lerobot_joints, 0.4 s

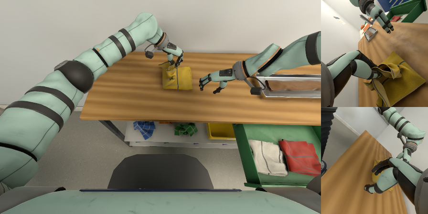R joints 123 69 -147 115 13 23 62, 431 -199 932, -1 11 -99, 30 95 10, 41, tips 12 13 104, 18 66 105, 3 66 105. L joints 77 19 -51 57 115 -76 -27, 564 -69 935, 1 -10 -99, -1 99 -10, 0, tips 12 -30 106, 17 -42 105, 4 -43 106. Torso joints 247. Base. Head 0 55. Camera 127 -1 1354, 47 0 -88, 0 -100 0
{"right_j1.pos": 123.4, "right_j2.pos": 69.3, "right_j3.pos": -147.2, "right_j4.pos": 114.7, "right_j5.pos": 12.7, "right_j6.pos": 23.1, "right_j7.pos": 62.4, "right_grip.pos": 51, "right_thumb_x.pos": 12.1, "right_thumb_y.pos": 12.8, "right_thumb_z.pos": 104.4, "right_index_x.pos": 17.8, "right_index_y.pos": 66.1, "right_index_z.pos": 105.1, "right_middle_x.pos": 3.4, "right_middle_y.pos": 66.4, "right_middle_z.pos": 105.4, "left_j1.pos": 77.0, "left_j2.pos": 18.9, "left_j3.pos": -51.3, "left_j4.pos": 57.3, "left_j5.pos": 115.2, "left_j6.pos": -76.0, "left_j7.pos": -27.1, "left_grip.pos": 0, "left_thumb_x.pos": 12.2, "left_thumb_y.pos": -29.9, "left_thumb_z.pos": 105.8, "left_index_x.pos": 16.7, "left_index_y.pos": -42.0, "left_index_z.pos": 105.3, "left_middle_x.pos": 3.7, "left_middle_y.pos": -42.9, "left_middle_z.pos": 106.5, "t1.pos": 247.3, "forward.pos": 0.0, "left.pos": 0.0, "turn_left.pos": 0.0, "pan.pos": 0.0, "tilt.pos": 54.9}

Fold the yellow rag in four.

{"right_j1.pos": 123.3, "right_j2.pos": 69.4, "right_j3.pos": -147.2, "right_j4.pos": 114.7, "right_j5.pos": 12.7, "right_j6.pos": 23.1, "right_j7.pos": 62.3, "right_grip.pos": 51, "right_thumb_x.pos": 12.2, "right_thumb_y.pos": 12.5, "right_thumb_z.pos": 104.4, "right_index_x.pos": 17.8, "right_index_y.pos": 65.7, "right_index_z.pos": 105.2, "right_middle_x.pos": 3.5, "right_middle_y.pos": 65.7, "right_middle_z.pos": 105.3, "left_j1.pos": 80.1, "left_j2.pos": 12.5, "left_j3.pos": -53.8, "left_j4.pos": 48.8, "left_j5.pos": 112.6, "left_j6.pos": -76.1, "left_j7.pos": -27.3, "left_grip.pos": 0, "left_thumb_x.pos": 14.8, "left_thumb_y.pos": -52.7, "left_thumb_z.pos": 96.9, "left_index_x.pos": 16.3, "left_index_y.pos": -29.4, "left_index_z.pos": 100.2, "left_middle_x.pos": 4.1, "left_middle_y.pos": -34.3, "left_middle_z.pos": 101.8, "t1.pos": 247.3, "forward.pos": 0.0, "left.pos": -0.1, "turn_left.pos": 0.0, "pan.pos": -0.1, "tilt.pos": 55.0}
